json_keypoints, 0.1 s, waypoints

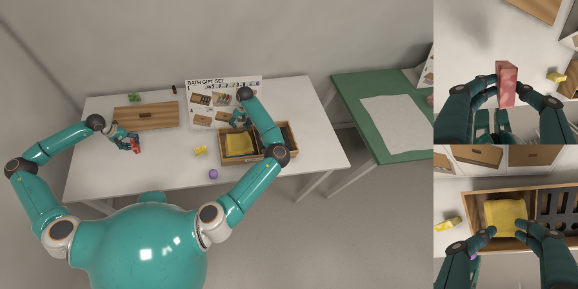R 528 -410 175, 1 0 -100, 0 -100 0, 30, tips 0 -24 145, 12 23 147, -12 23 147. L 486 137 160, 7 -33 -94, 20 -92 34, 22, tips 0 19 145, 12 -20 146, -12 -20 146. Base. Camera -105 -244 1101, 50 -3 -86, -9 -100 -2
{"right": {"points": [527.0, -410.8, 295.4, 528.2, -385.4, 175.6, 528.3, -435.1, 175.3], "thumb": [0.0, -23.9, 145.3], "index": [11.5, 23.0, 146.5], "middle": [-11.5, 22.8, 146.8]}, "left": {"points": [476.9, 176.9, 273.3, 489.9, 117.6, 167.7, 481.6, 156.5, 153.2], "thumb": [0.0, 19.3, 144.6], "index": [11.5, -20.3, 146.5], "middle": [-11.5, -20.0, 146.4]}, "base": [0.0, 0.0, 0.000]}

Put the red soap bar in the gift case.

{"right": {"points": [528.6, -412.5, 294.1, 528.8, -387.4, 174.2, 528.9, -437.3, 174.1], "thumb": [0.0, -24.1, 145.2], "index": [11.5, 22.8, 146.5], "middle": [-11.5, 22.7, 146.9]}, "left": {"points": [479.4, 175.1, 273.7, 490.2, 123.0, 165.2, 484.7, 148.9, 155.9], "thumb": [0.0, 5.5, 139.7], "index": [11.5, -7.6, 142.5], "middle": [-11.5, -7.4, 141.7]}, "base": [19.1, -8.8, -0.093]}
